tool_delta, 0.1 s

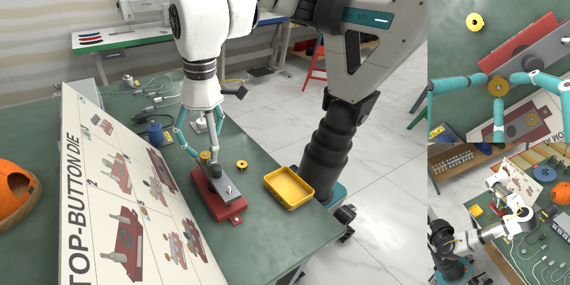R -28 362 378, 0 100 0, -60 0 -80, 37, tips 0 -25 199, 21 12 199, -21 12 199. Base. Camera 444, -1 65 76, 100 2 0

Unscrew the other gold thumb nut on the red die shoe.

R501500500500500579501t500500500i500500500m500500500
